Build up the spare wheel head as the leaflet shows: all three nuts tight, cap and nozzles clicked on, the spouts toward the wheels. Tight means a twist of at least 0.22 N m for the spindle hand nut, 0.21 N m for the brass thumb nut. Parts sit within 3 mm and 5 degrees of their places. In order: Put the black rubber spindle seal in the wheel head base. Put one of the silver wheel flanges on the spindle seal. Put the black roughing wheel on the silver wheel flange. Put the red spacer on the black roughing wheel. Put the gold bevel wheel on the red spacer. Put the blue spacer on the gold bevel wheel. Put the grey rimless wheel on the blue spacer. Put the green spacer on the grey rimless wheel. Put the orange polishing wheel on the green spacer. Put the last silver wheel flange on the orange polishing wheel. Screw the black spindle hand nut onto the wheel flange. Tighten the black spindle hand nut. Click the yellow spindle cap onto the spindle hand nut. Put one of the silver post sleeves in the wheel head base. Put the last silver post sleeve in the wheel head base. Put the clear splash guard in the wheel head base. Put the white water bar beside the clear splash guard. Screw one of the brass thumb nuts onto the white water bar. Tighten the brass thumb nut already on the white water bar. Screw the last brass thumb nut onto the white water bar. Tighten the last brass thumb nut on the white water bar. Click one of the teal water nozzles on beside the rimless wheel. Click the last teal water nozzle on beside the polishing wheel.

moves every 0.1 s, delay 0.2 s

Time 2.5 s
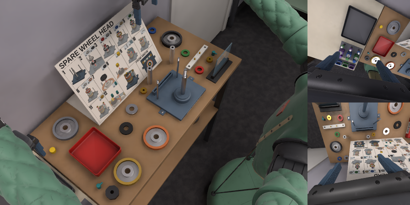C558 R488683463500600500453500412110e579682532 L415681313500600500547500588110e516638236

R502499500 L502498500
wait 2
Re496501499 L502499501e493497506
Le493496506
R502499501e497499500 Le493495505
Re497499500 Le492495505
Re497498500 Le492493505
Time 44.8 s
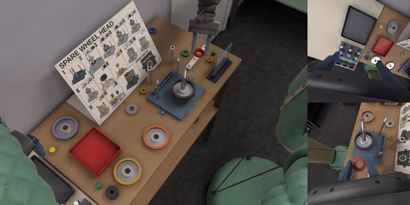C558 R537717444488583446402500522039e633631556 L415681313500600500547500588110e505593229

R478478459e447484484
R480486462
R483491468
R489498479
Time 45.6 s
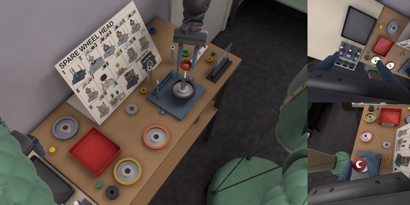C558 R523706419488583446402500522039e601620546 L414681313500600500547500588110e505592229

hold
hold
R502500501
R502502501500500501500
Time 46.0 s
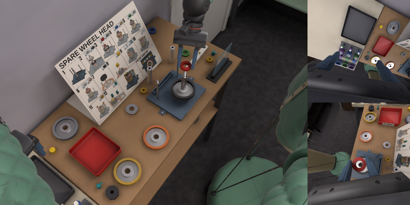C558 R523706419488583446402500522039e600621546 L415681313500600500547500588110e506592229

R502506501e495503498
R502510501
R502514501
R502516500
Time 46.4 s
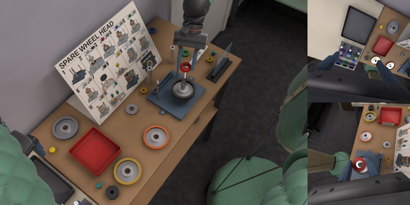C558 R523709419487583446402499522039e600621545 L415681313500600500547500588110e506593229

R501519500
R501521500
R502523501e490514497
R503524501
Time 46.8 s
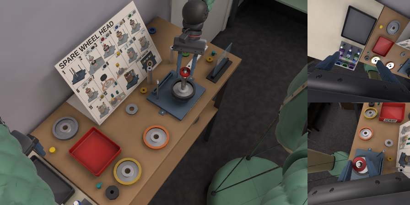C558 R523717419488583446402500522039e598625545 L414681313500600500547500588110e506593229

R502528500
R502531500
R501529500e488518496
R501526500e489516496
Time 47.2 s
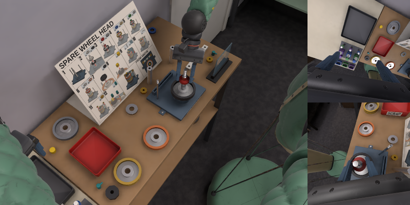C558 R523728419488583446402500522039e595631545 L415681313500600500547500588110e506593229

R502517500e493512498
R502511500500500500514e494509498
R501504500500500500511e495505498
Re496505498
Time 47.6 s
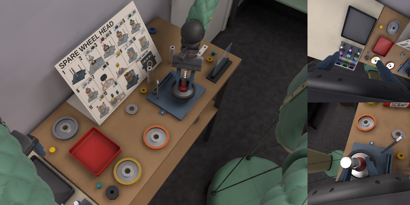C558 R523739419488583445402500522039e592637544 L414682313500600500547500588110e506593229

R502499501
hold
hold
hold
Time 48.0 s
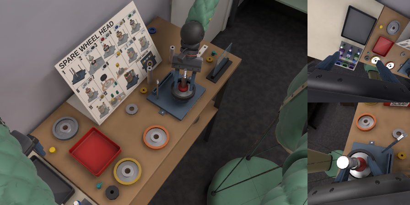C558 R523739419488583445402500522050e592637544 L414681313500600500547500588110e506593229

R502493503
R504486508
R505475516
R506467520500500500504
R506464517e522485508
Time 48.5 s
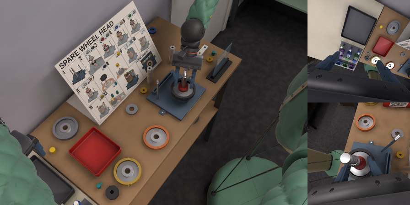C558 R523737421488583446402500522050e595636545 L414682313500600500547500588110e506593229

R504467508500498500505e511486503
R500472493500497500500e494489496
R496479477500496500507
R492486460500494500500
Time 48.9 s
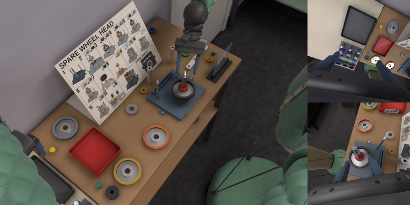C558 R525723427488583445402500521055e605629548 L415681313500600500547500588110e506593229

R489491449500493500506e446497474
R488493443500493500500e440497467
R488494442500493501506e441499463
R487495444500493501500e444504461
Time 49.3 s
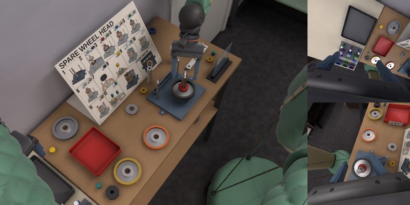C558 R522716412493583445401500513068e589625541 L414682313500600500547500588110e505593229

R485495448500493500506e449507462
R483497451499494500500e453510462
R480500455499494501505e458514463
R476505459500494501500e461519464
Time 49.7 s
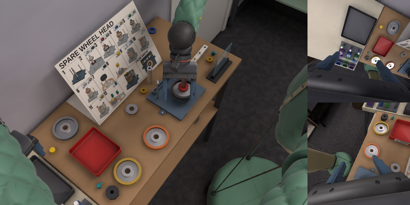C558 R515714387499583445400500502080e566623524 L414681313500600500547500588110e506593229

R473510463500494500506e464525464
R470516464499494500500e466531464
R468521465499494501507
R466526466500493501500
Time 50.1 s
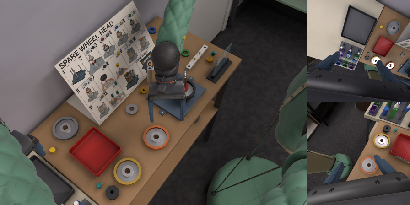C558 R504717368504583445400500492091e549629508 L414681313500600500547500588110e506593229

R464530468500493501506
R463533468500493501500
R464533469500493501505
R469531474500494501500e482538457
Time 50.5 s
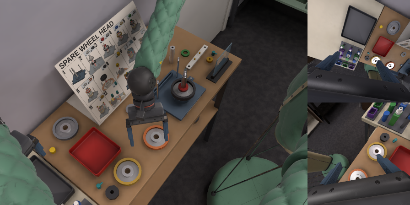C558 R489729353510583445402500482104e537644492 L414682313500600500547500588110e506592229

R475529479500495501500e486533461
R482526485500497501500e490529468
R490520492500499501500
R496513498
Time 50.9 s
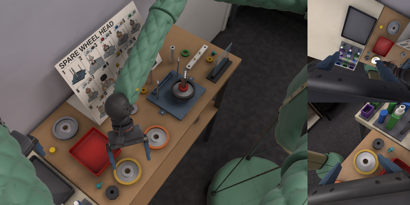C558 R474743341516583446404500472109e529659474 L414682313500600500547500588110e506592229

R500508500
hold
hold
hold
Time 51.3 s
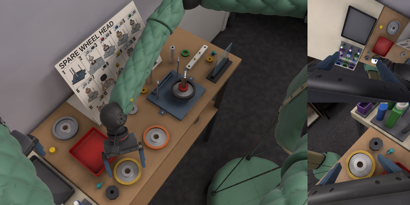C558 R471750338516583446404500471109e528664470 L415681313500600500547500588110e506592229

R501499500
hold
R502502501500499500500
R502506501
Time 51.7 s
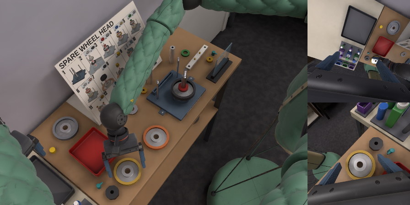C558 R471750338516583446404500471109e528664469 L414681313500600500547500588110e506592229

R502511501
R501514501
R501513500
R501508500500500500460
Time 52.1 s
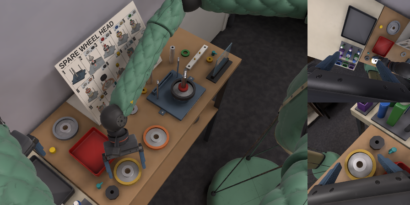C558 R471754338516583447405500470109e528666469 L414681313500600500547500588110e506592229

R502503501500500500460
R502500501500500500460
R502499501500500500490
R501499500500500500490
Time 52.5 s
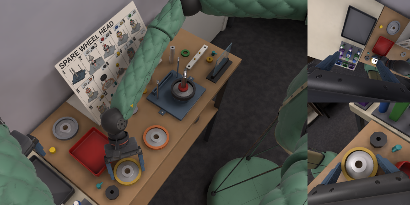C558 R471758338517583446404500470098e528670468 L414682313500600500547500588110e506592229

R501499500500500500490
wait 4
R502495501
R502489501
R504478504
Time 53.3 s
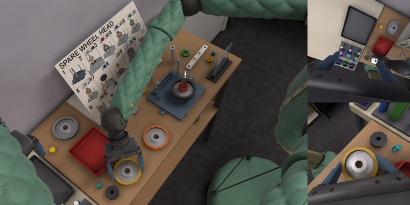C558 R471758338517583446405500470098e528670468 L414681313500600500547500588110e506592229

R508469510
R513460519
R519455527e509474529
R523454533e513472534
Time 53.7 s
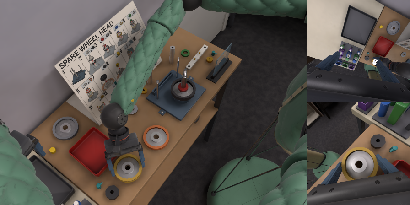C558 R473751340517583447404500470098e529665472 L414682313500600500547500588110e506592229

R525452537e516473536
R526453537
R526454538
R528457541
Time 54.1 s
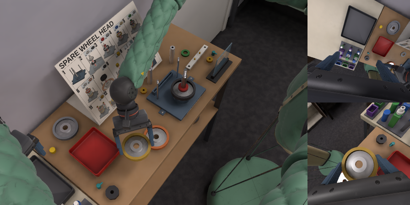C558 R482732354516583447404500471098e535650489 L415681313500600500547500588110e506592229

R530464543e528483537
R532470546e533486540
R533477548e537492541
R535482552e541496541
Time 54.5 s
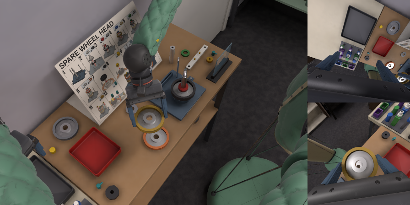C558 R493714372516583447404500471098e548638507 L414681313500600500547500588110e506593229

R536486554e546498542
R537488555e549499540
R537490553e550502537
R533493546e546502531
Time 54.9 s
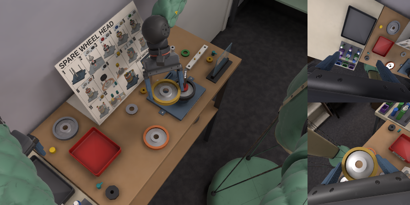C558 R507706394516583446404500471098e567634527 L414681313500600500547500588110e506593229

R528496540e539503523
R519500528e526506515
R512503518e516506509
R506504509
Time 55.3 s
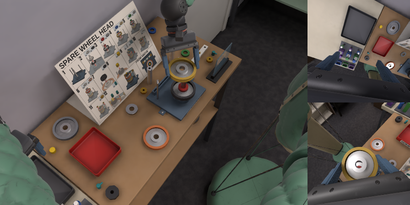C558 R521704414516583446404500471098e588633541 L415681313500600500547500588110e506593229

R503504504
R501500501
hold
hold
